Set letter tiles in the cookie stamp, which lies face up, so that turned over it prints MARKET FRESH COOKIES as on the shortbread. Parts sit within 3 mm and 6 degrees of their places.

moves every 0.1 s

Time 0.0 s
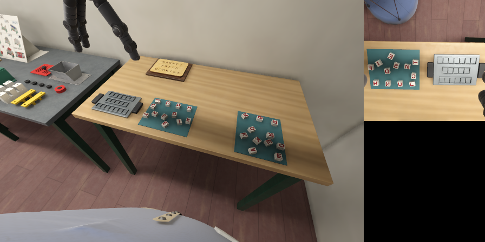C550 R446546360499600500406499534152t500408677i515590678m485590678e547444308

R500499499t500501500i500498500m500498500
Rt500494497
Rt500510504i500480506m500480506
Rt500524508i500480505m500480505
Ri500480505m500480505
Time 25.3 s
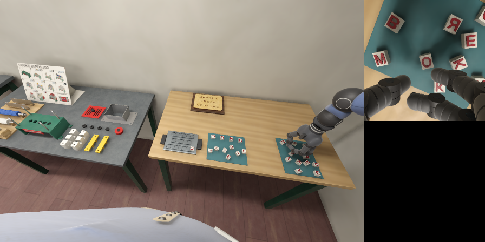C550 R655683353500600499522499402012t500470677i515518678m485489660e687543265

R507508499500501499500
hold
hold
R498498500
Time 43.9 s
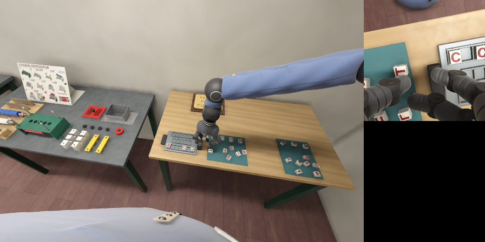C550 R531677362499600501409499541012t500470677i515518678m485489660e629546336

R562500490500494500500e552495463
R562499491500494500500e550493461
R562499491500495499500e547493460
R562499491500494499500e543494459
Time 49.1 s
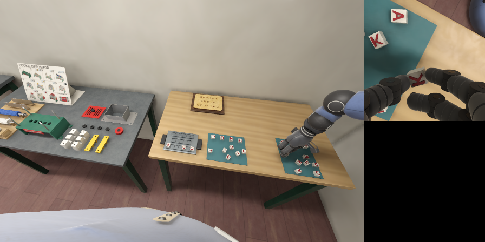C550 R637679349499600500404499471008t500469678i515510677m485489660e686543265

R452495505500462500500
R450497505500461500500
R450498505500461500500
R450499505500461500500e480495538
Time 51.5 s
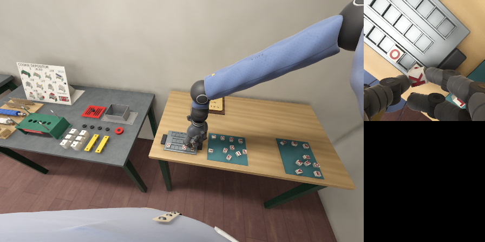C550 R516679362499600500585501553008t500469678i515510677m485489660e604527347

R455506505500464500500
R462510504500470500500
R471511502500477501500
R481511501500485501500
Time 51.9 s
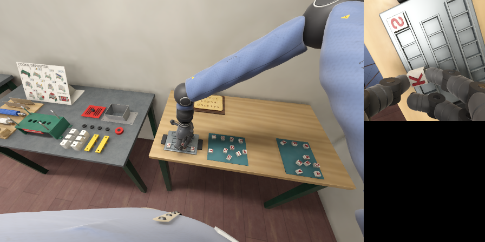C550 R503683364499600499557501582008t500469678i515510677m485489660e587528352

R490508501501492500500
hold
hold
hold
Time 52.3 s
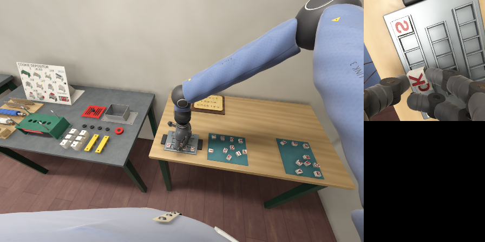C550 R501685364500600500553500585008t500469678i515510677m485489660e583529353

R499503499499501501500
R498507500497501500500
R499508500
R498506500
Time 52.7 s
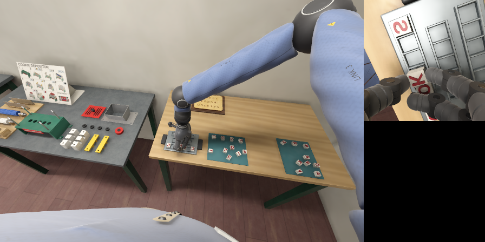C550 R501687364499600497554503584008t500469678i515510677m485489660e583532353

R499504499
R499503499
R499503499
R499503499
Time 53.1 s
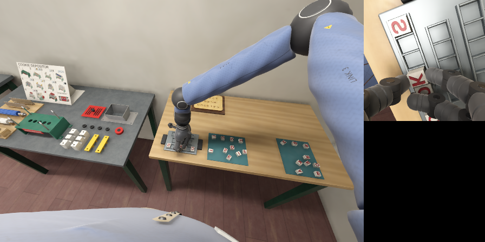C550 R501689364499600497554503584008t500469678i515510676m485489660e583533353

hold
Ri500497499
R499501499
hold
Rt500497500i500502500
hold
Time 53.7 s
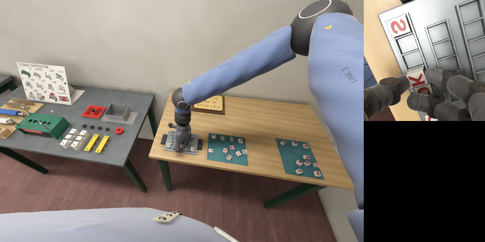C550 R501689365499600497554503584009t500469678i515510676m485489660e583533354

R499501499t500497500i500502500
Rt500499500i500502500
Ri500502500
Rt500501500i500502500
Ri500502500
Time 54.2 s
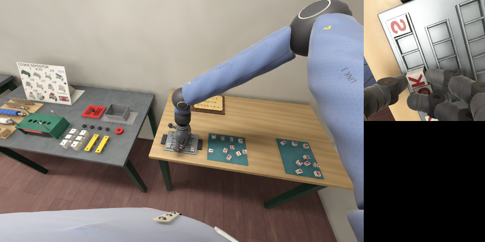C550 R501690364499600497554503584011t500466678i515510675m485489660e583534354

Ri500503501
Ri500504501
Ri500505502
hold
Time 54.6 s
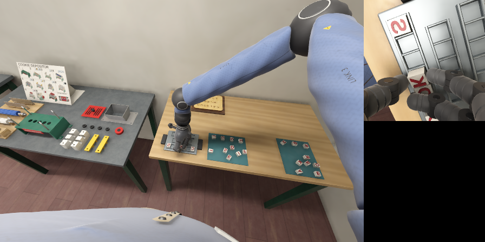C550 R501690364499600497554503584012t500467678i515512675m485489660e583534354

Ri500505502
hold
hold
Rt500501499i500504501
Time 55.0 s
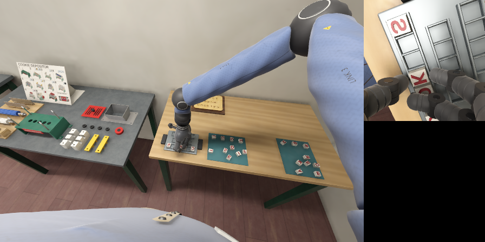C550 R501690364499600497554503584013t500467678i515516676m485489660e583534354

Rt500502499i500503501
R499494499e501493499
R499486499
R502479499500503500500i500501501
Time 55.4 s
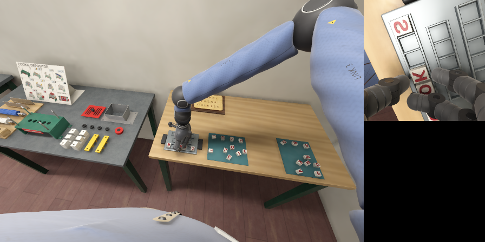C550 R501686364499600497554503584013t500468677i515519677m485489660e583530353

R507477498500507500500t500501500i500500501
R515479497500514500500
R522482496500522500500t500501499
R531488495500530499500
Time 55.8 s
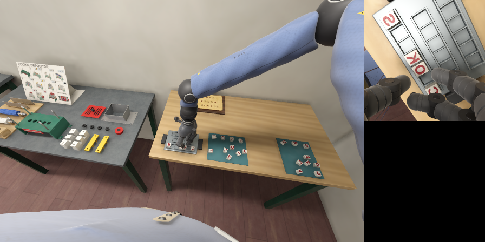C550 R509678363499600498573503568012t500470677i515519678m485489660e592526350

R539493493501536499500
R542497493501539499500
R543499493500540499500
R541499492500540499500e545508482
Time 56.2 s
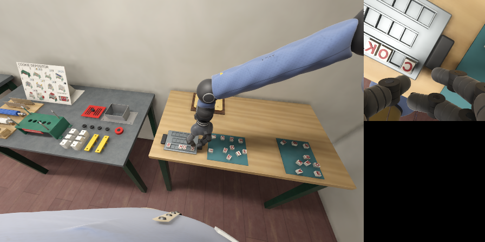C550 R526677361498600499598502518012t500470676i515519678m485489660e611529344

R541499493501541499500e544507480
R542499492500541499500e543507478
R542500493500540499500
R542499493500540499500
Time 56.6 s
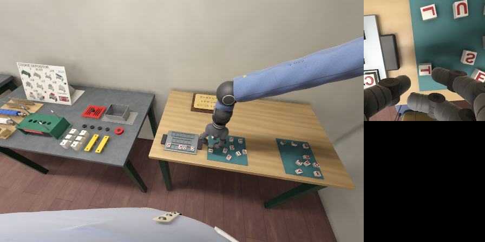C550 R544678358498600500592502461012t500470676i515519678m485489660e629532335

R542499493500540499500
R542499493500541498500e538506473
R541499493499541498500e535505473
R541501493499540499500e535508471
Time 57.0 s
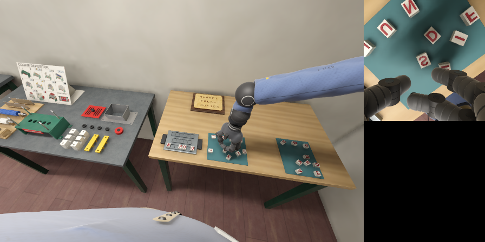C550 R562677355500600500554500416012t500470676i515519678m485489660e645534324

R541504493500540499500e536510469
R537509493500536499500e530511473
R531512494499530499500
R521512497499521499500
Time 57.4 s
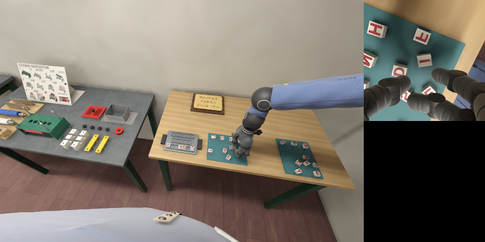C550 R577682353500600499509499400012t500470676i515519678m485489660e657539313

R512512498500513499500
R505508499501507499500
hold
hold
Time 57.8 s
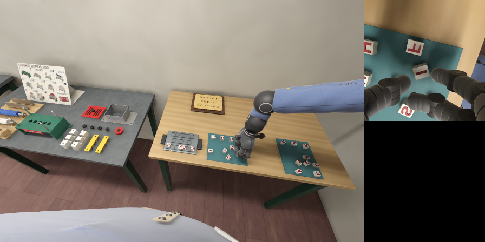C550 R580685352500600499500499400012t500470676i515519678m485489660e660542310

hold
hold
R500506500
R500512500
R500514500
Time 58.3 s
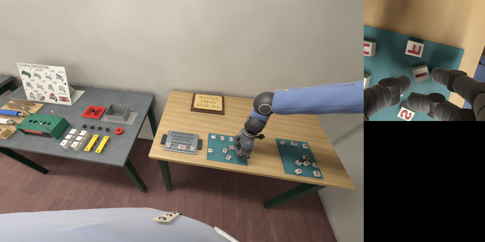C550 R580688353500600499500499400012t500470676i515519678m485489660e660544311

R499512500
R499509499
R499506499
hold
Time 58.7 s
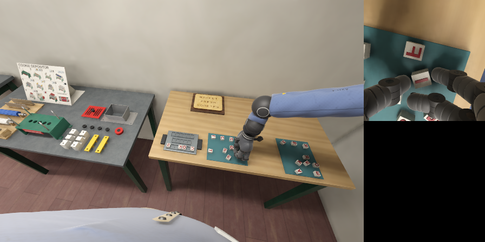C550 R580692353500600499500499400012t500470676i515519678m485489660e659547311

R498500499
hold
hold
Rt500498500i500498500
Rt500502501i500497499
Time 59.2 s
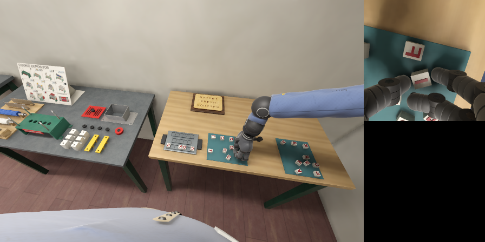C550 R580693353500600500500500400012t500469676i515518678m485489660e659548311

Rt500501501i500496499
hold
Rt500503501i500497500
Rt500503500i500497500
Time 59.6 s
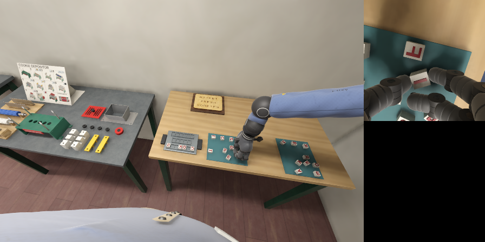C550 R580693353500600500500500400009t500471677i515515677m485489660e659548311

Rt500504499i500497499
R499500499499500500500t500506499i500496499
Rt500506498i500495498
hold
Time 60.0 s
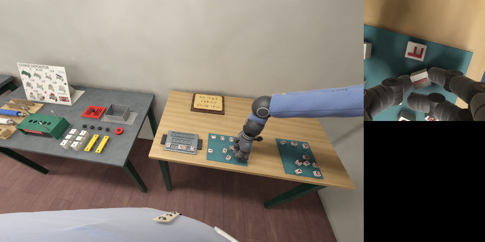C550 R580693353500600499500499400006t500473677i515514677m485489660e659548311

hold
hold
hold
hold
R499492499
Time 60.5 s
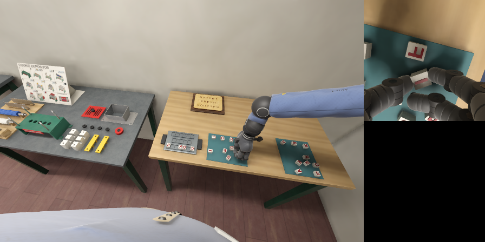C550 R580693353500600499500499400005t500474677i515514677m485489660e659548311

R498484499t500503499
R494476500500496500500e500483499
R488473502500491500500e495479504
R479474503500484500500
